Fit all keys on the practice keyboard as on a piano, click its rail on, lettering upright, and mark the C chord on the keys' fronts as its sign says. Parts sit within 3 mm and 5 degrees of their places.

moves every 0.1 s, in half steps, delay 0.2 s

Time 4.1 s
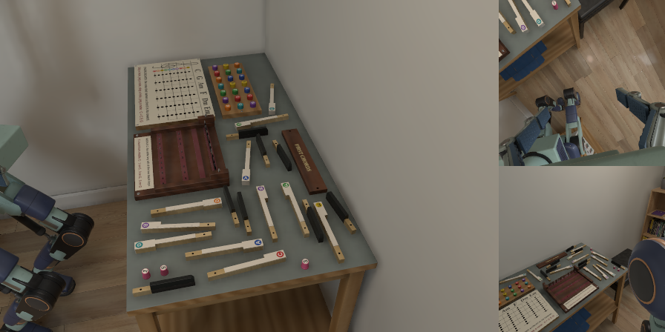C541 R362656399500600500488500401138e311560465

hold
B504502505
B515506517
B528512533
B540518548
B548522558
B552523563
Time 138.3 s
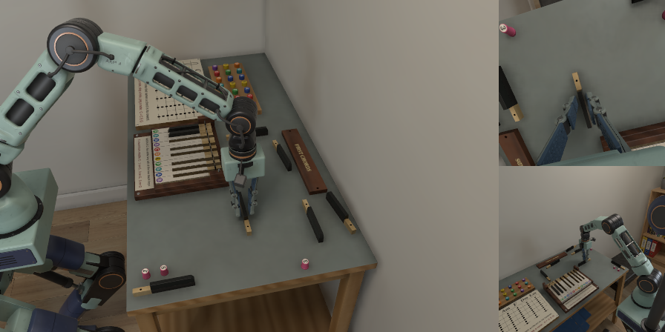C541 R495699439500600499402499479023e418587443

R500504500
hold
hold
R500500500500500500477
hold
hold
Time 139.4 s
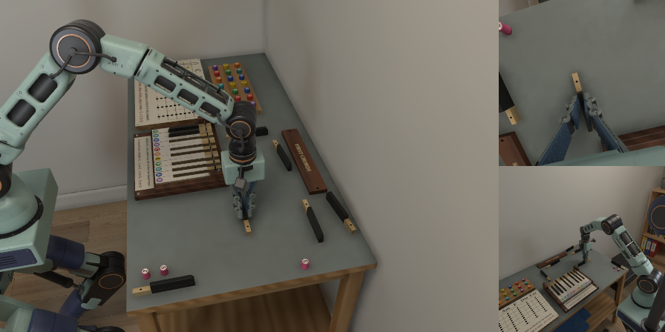C541 R495700439500600499402500479011e418588443

R500468500
R500442502
R496424508500496500500
R480428537500476500500
R462446572500456502500
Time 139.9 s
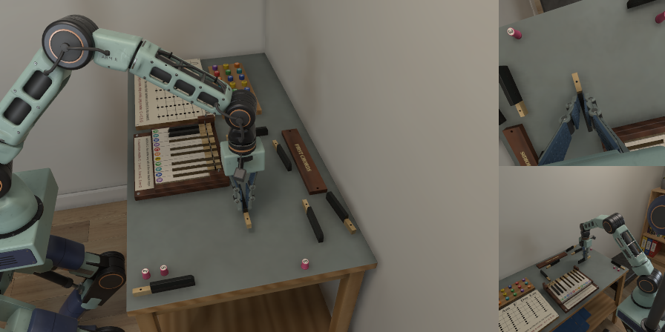C541 R495689440500600499402500478011e414584443

R449470597500444502500
R445490603500440504500
R442500605500436504500
R442502607500436502500
R444500605502438502500
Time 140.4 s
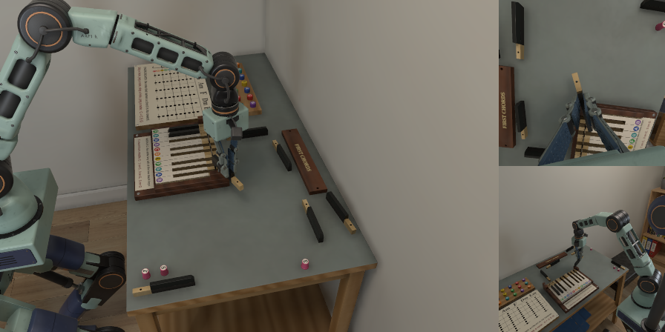C541 R482681464499600498426498432011e403577447

R442500609502436504500
R444500607502438504500
R442500607504438502500
R442500605504436502500
R445502603502440502500
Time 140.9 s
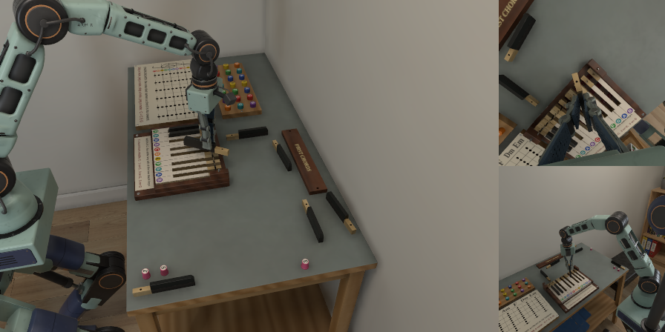C541 R467681494498600499477498403011e398576454

R453508588502450502500
R464514568502460502500
R480516539502476502500
R491518518502490502500
R498510504
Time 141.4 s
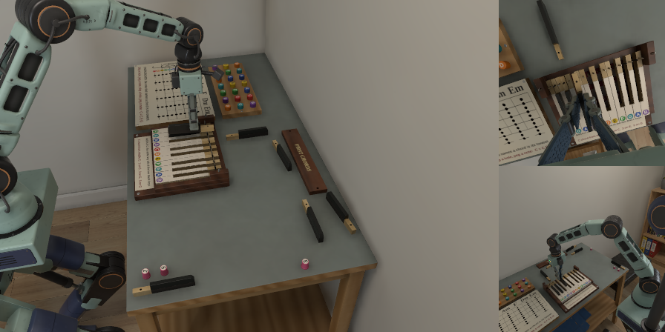C541 R456684515497600498520499402011e398580461

hold
hold
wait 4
R500502500
R502504500500500498500
R502506500
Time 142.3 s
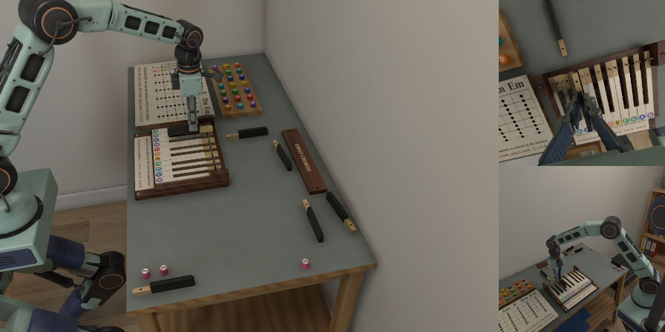C541 R455685515496600499521500402011e399580461

R500508500
R500510500498500500500
R500512500
R500510500
R500510500
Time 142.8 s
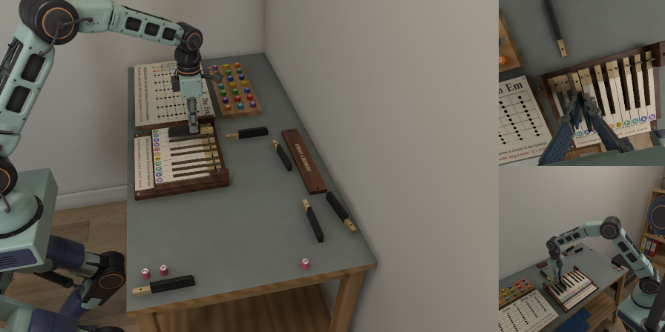C541 R456687515497600498521499402011e399581462

R500510500
R500510500
R500510500
R500510500
R498510500
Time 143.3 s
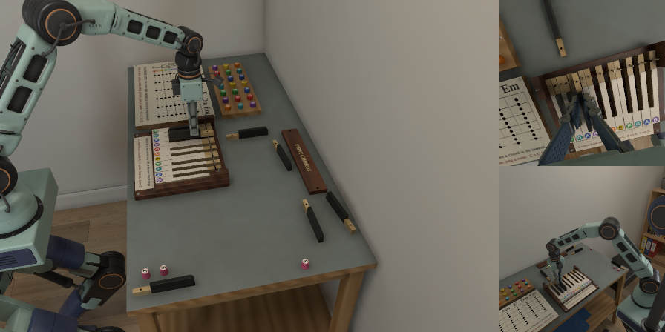C541 R456690515497600498521499402011e400582463

R498510500
R500512500
R500512500
R500508500
hold
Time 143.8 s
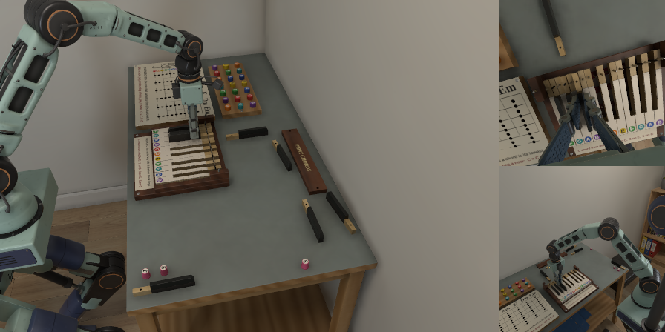C541 R456693515497600498521499402011e400583463

hold
R500500500500500500510
R500500500500500500504
hold
hold
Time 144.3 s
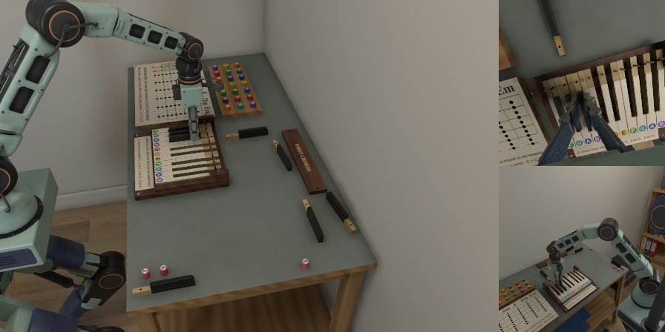C541 R456694515497600498521499402015e401583463

R500498500
R502486500500496500500
R506474500502488500500
R516470503502466500500
R526474507502442498500
R533484512502422496500
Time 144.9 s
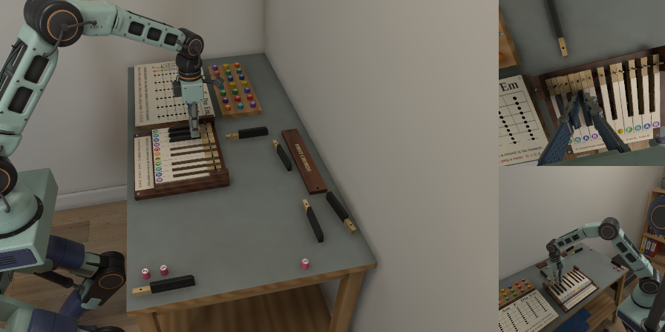C541 R457689516497600499533500406015e401582462

R537490512502410496500
R541496512502402496500
R541500514502402496500
R541500514500402496500
R541500512498402496500
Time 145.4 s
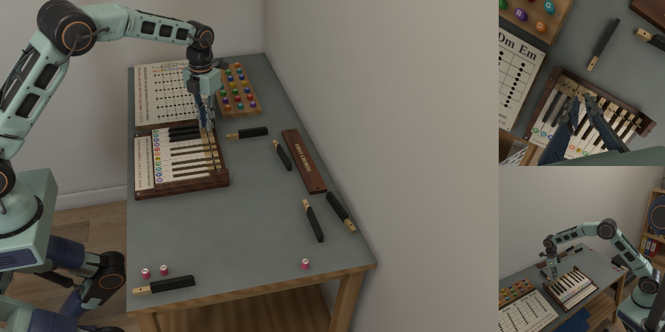C541 R468687519501600500593499462015e409587460

R543500512498400496500
R541502512498402496500
R541500514498400494500
R541500512498400494500
R541500512496402494500
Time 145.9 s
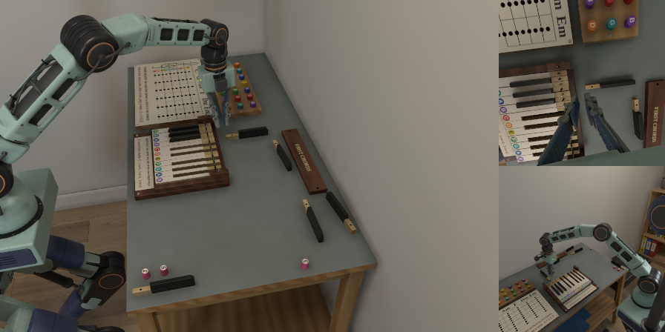C541 R479687522504600500585496552015e418596459

R541502512496402494500
R541506512494402494500
R542510510494402494500
R534518510494418494500
R526522507496438496500
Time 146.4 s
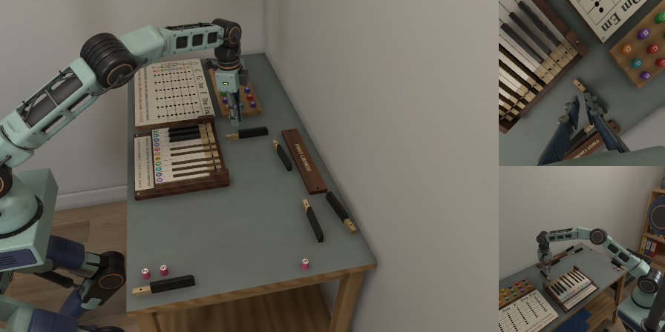C541 R490688525508600502509498600015e425607461

R514524507498464498500
R506522502498486498500
R502512500
hold
hold
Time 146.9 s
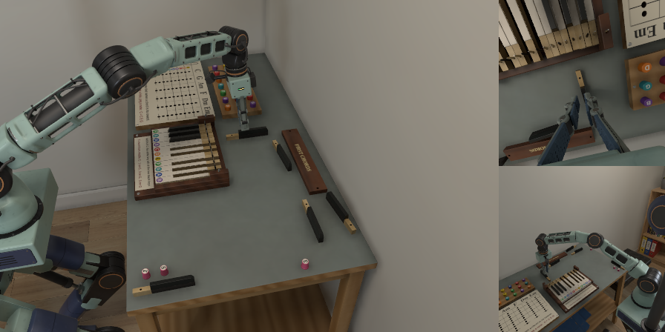C541 R494693526509600502479500598015e427612462

R500500500
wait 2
R498506506500498500508
R497514512
R497524510500500500500
R500528504
R500526500
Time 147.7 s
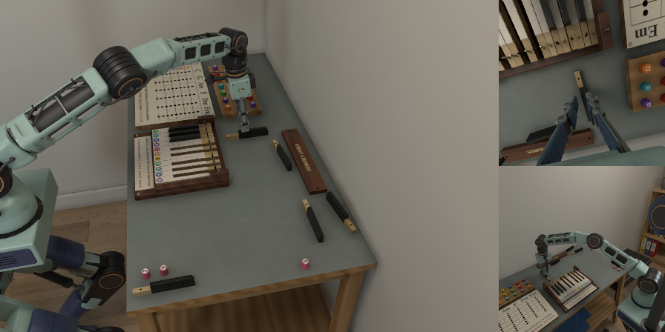C541 R494695528510600502478500598023e428614463

R500520500
R500510500
hold
hold
R500500500500500500477
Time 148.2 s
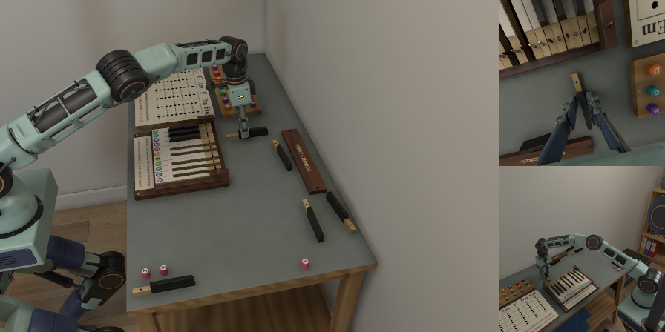C541 R494700528510600502479500598023e428616463

hold
hold
hold
hold
hold
R500498500
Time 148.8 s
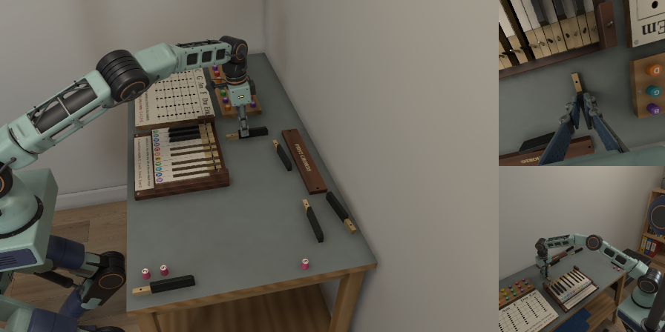C541 R494700528510600502479500598011e428616463

R500484500
R500466500502502500500
R494442496502514502500
R488426491502530504500
R475430485504560506500
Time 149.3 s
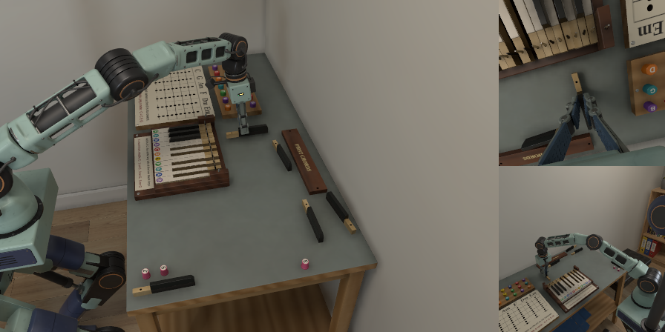C541 R494696528509600502480500598011e427613463

R465448478504586508500
R461470474503600510500
R459486474503604510500
R459496474501606510500
R459498474499604510500
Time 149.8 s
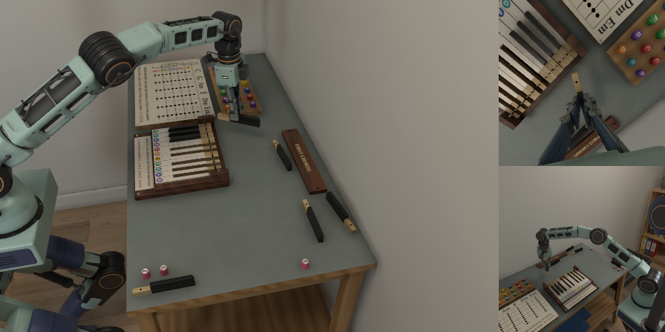C541 R486682523504600501549497587011e421600459

R459502474497604510500
R459500474498604508500
R459500474496604508500
R457498474494604508500
R459500474492602508500
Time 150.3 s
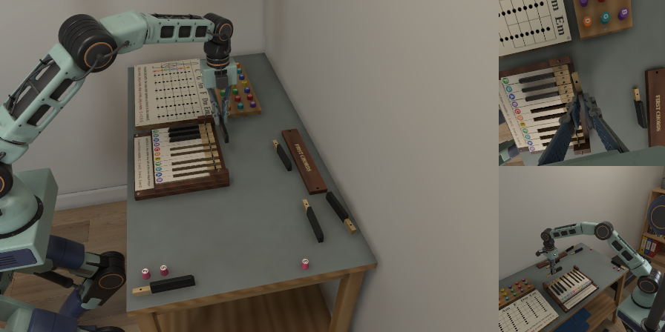C541 R474681516497600500600503507011e414590456

R459500474490602507500
R461502474488602507500
R461504474488600507500
R467508476490586505500
R473512483490568503500
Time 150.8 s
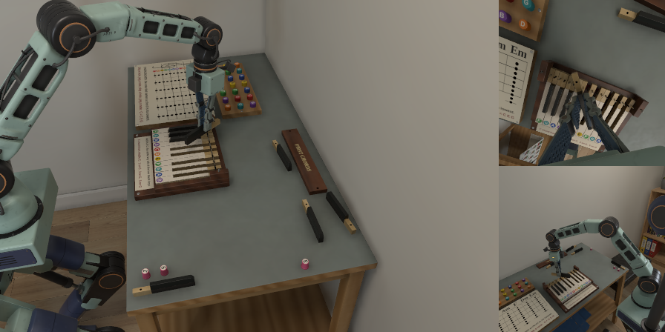C541 R463682509490599498562504421011e406583456

R484516491492540502500
R492516496496520502500
hold
R500504498
hold
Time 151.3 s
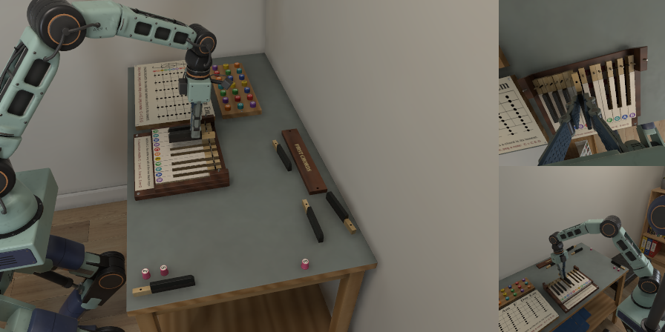C541 R458685505486599497521500402011e404582457

R500500500
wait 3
R500502500
R500504500
R500508500500500498500
R500510500
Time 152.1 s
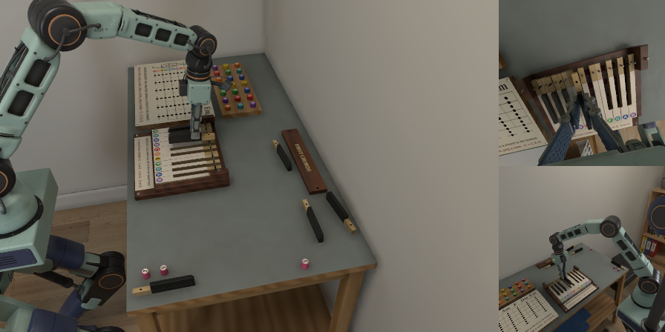C541 R458685505486599497522500402011e404582457

R500510500
R500512500
R500512500
R500512500
R500512500
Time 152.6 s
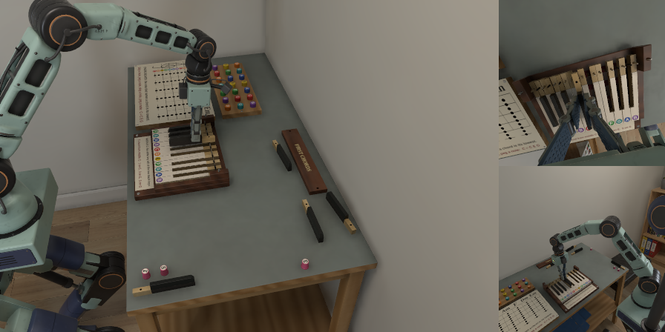C541 R458688505487599497522500402011e404582458

R500512500
R500510500
R500510500
R500510500
R500512500
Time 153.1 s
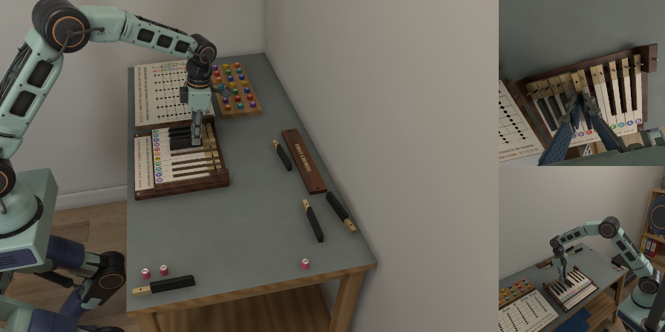C541 R458691505487599497522500402011e405583458

R500508500
R500504500
hold
hold
hold
R500500500500500500510
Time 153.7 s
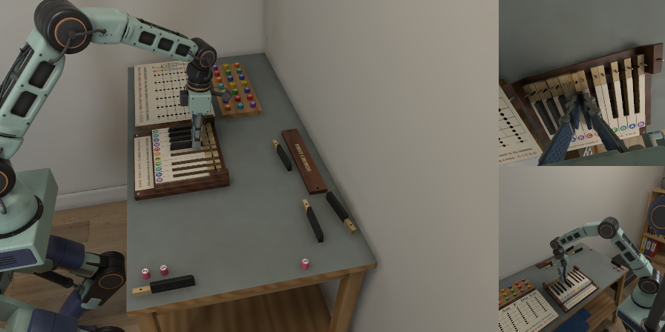C541 R458694505487599497522500402011e406584459

R500500500500500500504
hold
hold
R502492500
R504476498500498500500
R519466485502490498500
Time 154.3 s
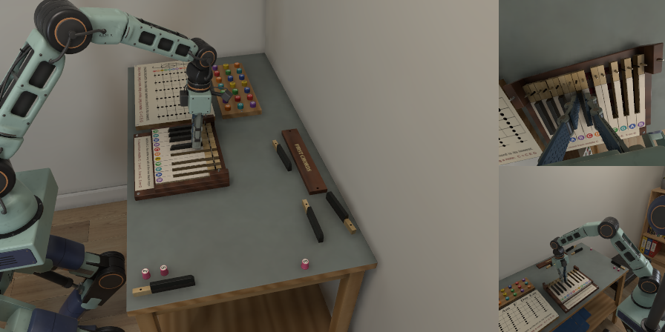C541 R458693505487599497522500402015e406584459

R542464464504476496500
R567472441504462494500
R588480425504452492500
R598490417505446490500
R603498415505442490500
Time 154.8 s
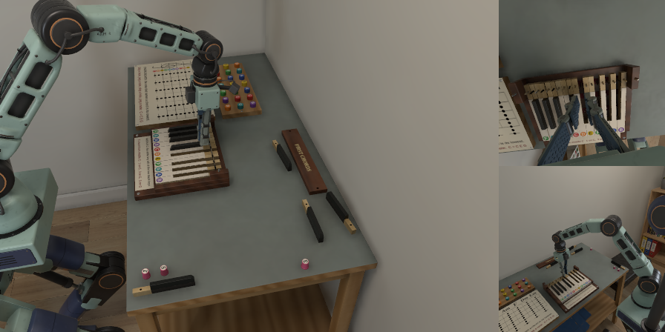C541 R469685496491600497542501409015e409582451

R601500415503442490500
R599500415501444488500
R601500415501442488500
R601500415499442488500
R601502413497442488500
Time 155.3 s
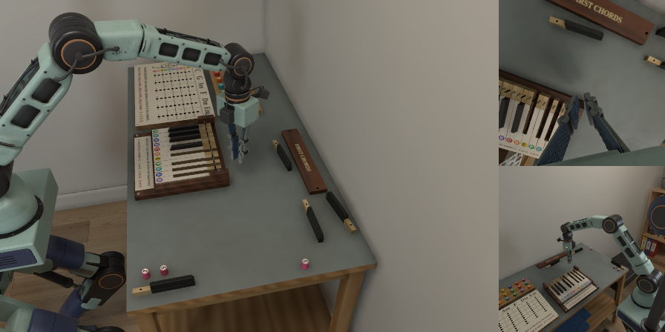C541 R497684472501600498583498444015e420589439

R600502417497442488500
R601506415495442488500
R601510413493442488500
R588520427495450488500
R571532442495462490500
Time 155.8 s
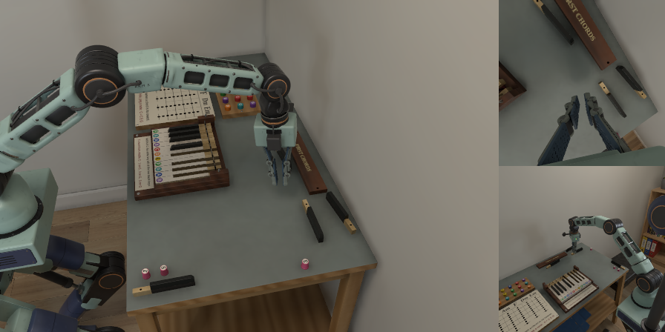C541 R524685448512599498599488495015e433603428

R544536464494474494500
R519532487
R504520498
R500510502500500498500
hold
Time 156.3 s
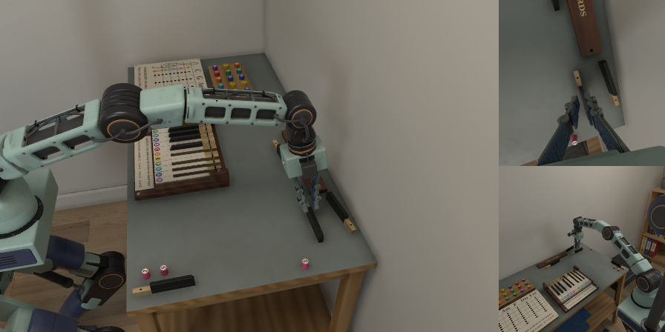C541 R537693437517599499596484521015e438615425

hold
hold
hold
R506502502500500500508
R510508503502500500500
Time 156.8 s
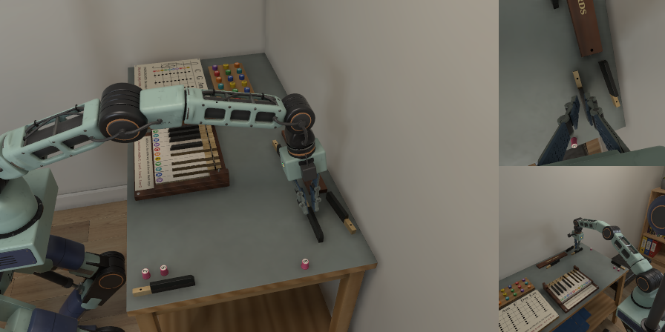C541 R537694437518598499596483521015e438614424

R508520502
R504526500
R500528500
R500522500
R500510500
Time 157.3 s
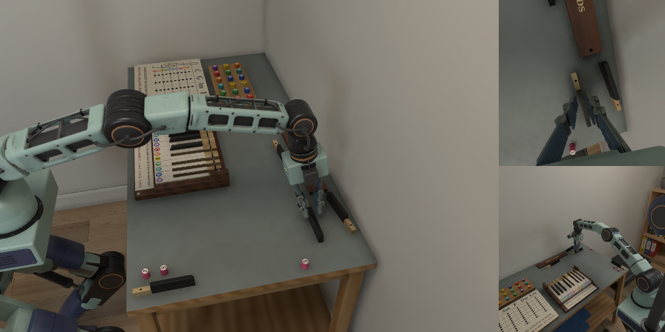C541 R538699438518598500596483521023e440618425

hold
R500500500
hold
R500500500500500500477
hold
hold
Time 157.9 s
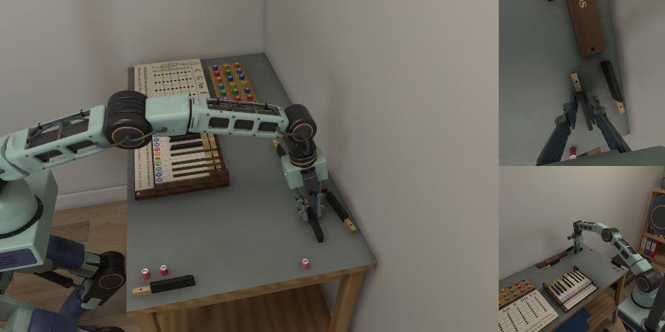C541 R538701438518598500596483521023e440618425

hold
hold
hold
R500498500
R500484500
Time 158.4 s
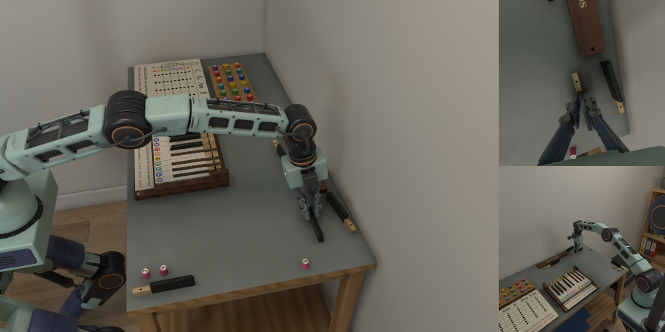C541 R538700438518598500596483521011e440618425

R498466502
R489442509500506502500
R473426521502516502500
R444428543504532504500
R415444564508546508500
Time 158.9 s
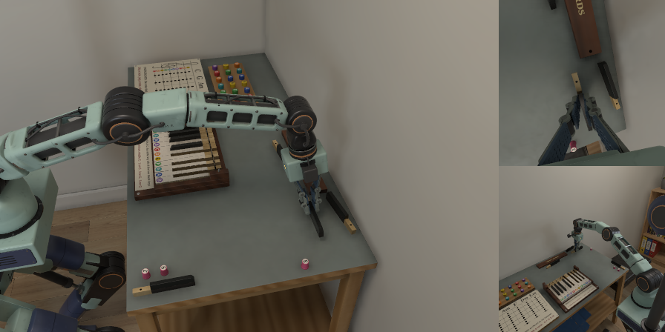C541 R537691439517598499597483517011e437612426

R400468577507556510500
R394486579505560512500
R394496581505560512500
R394498581503560512500
R392500580503560512500
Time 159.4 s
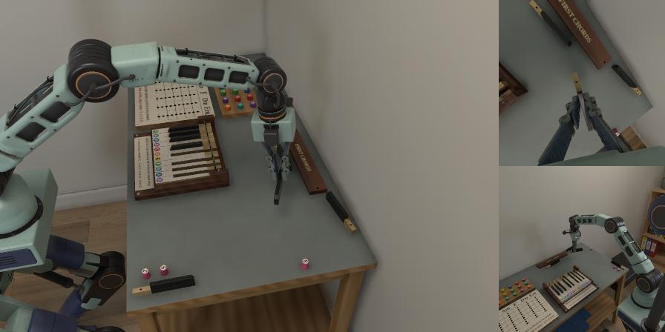C541 R513681458510599498595490470011e422590434

R394502581501560512500
R394500581501560510500
R394500581499560510500
R396502579499560510500
R398506579497560510500
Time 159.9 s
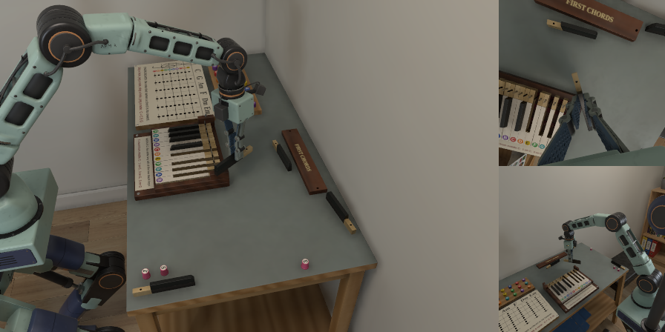C541 R484680480501600497564498424011e408580445

R412508566497550510500
R433512551498538508500
R458516532500524506500
R481516515500512502500
R496510504
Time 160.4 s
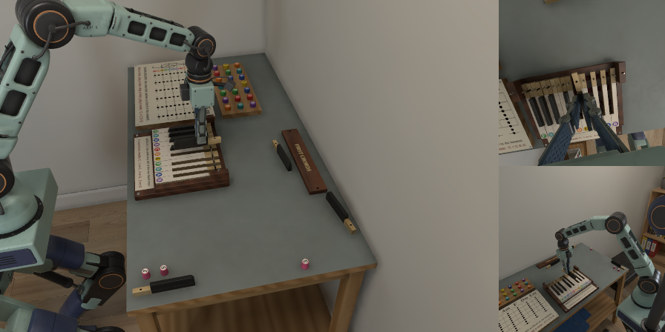C541 R461683497492600497524499403011e401577453

hold
hold
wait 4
R500502500498500500500
R500504502494500498500
R500506502492500498500
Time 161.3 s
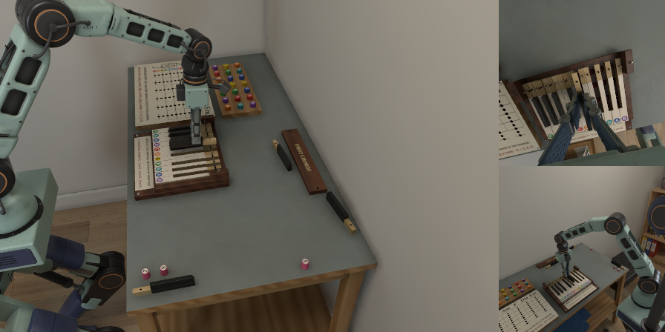C541 R460685498492600497521499402011e401578453

R500506502492500496500
R500508502494500498500
R498510502
R500512500
R500510498
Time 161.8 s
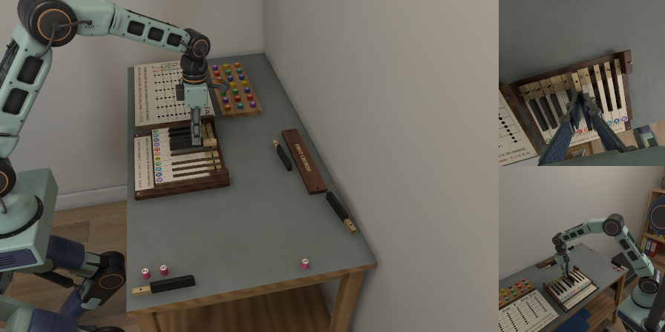C541 R459686499494599491521493403011e401579456

R500510500
R500510500
R500512500
R500512500
R500512500
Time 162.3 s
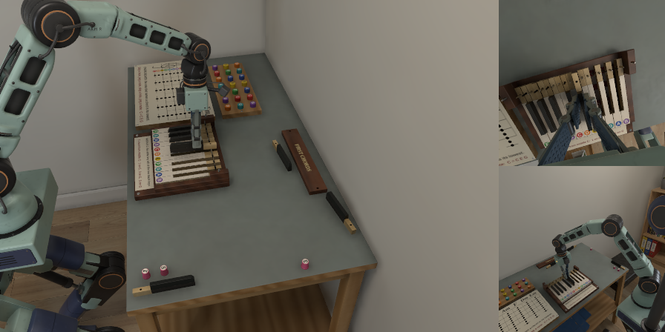C541 R459689499494599491521493403011e402580457

R500512500
R500512500
R500512500
R500508500
hold
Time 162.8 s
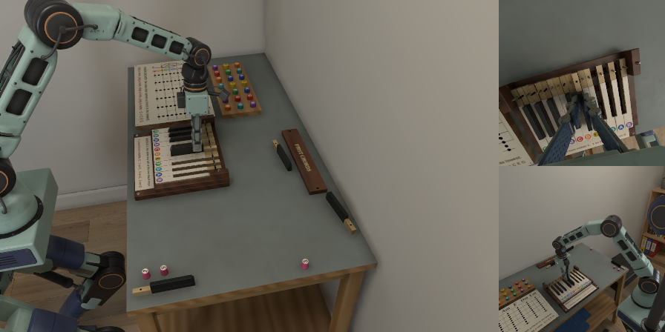C541 R459693499494599491521493403011e403581458

hold
R500500500500500500510
R500500500500500500504
R500498500
R504486500500496500500
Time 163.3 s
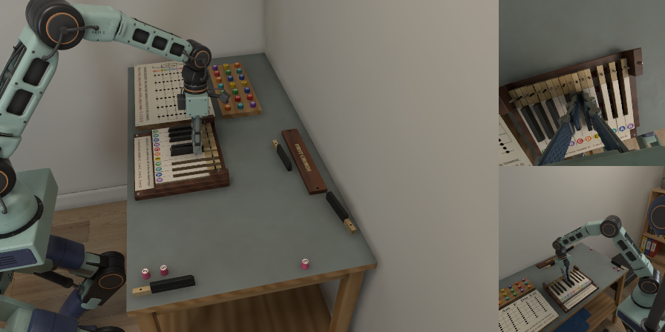C541 R459693499494599491521493403016e403581458

R512474501500490498500
R536472504504474496500
R560476507506454496500
R584486506506434494500
R600492509508422492500
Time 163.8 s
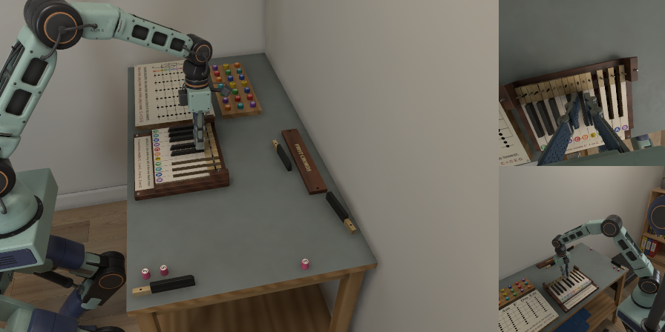C541 R465688499497600492535494407015e405582456

R606498508507418490500
R606500508505416488500
R604500511503416486500
R606502512501416484500
R606506510499418484500
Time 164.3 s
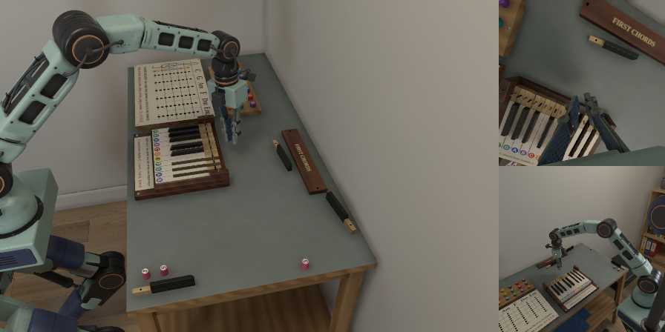C541 R492687501507600499589493454015e419593453

R604508509497420484500
R584518508497434484500
R562526507499450486500
R536528504498472492500
R514524503500490496500
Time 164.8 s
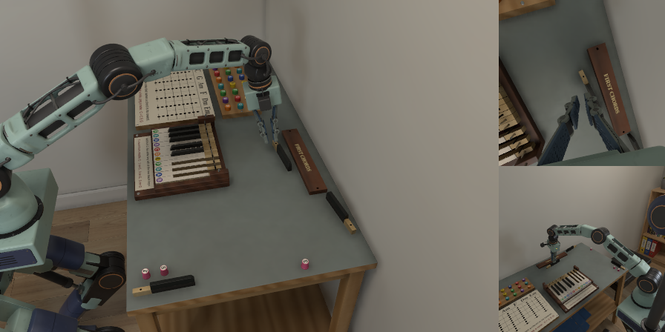C541 R517690503518598506596481522015e431611453

R502514502
hold
hold
hold
hold
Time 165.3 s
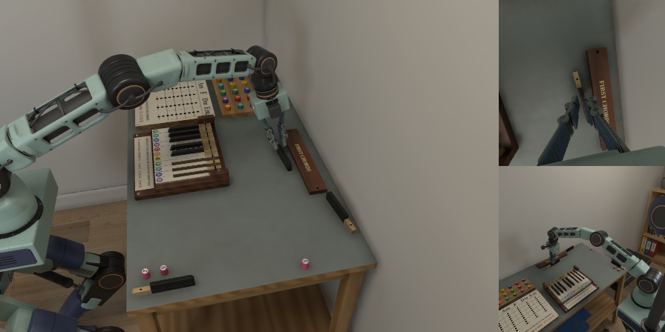C541 R520694504520598507593478530015e432613453

R506504504498500500508
R510510505
R508522504
R504526500
R500526500
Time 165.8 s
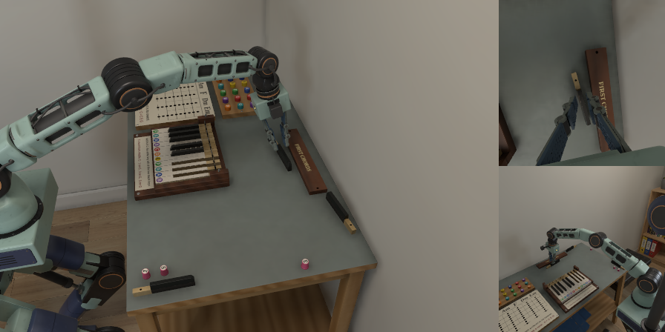C541 R522696504520598506593479530023e433617454

R500522500
R500512500
hold
hold
hold
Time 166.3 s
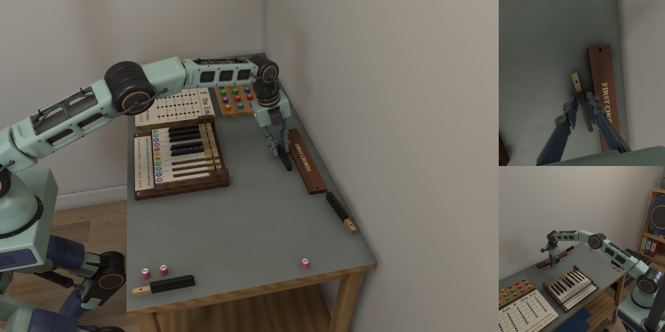C541 R522701504520598506593479530023e433618455

R500500500500500500477
hold
hold
hold
hold
hold
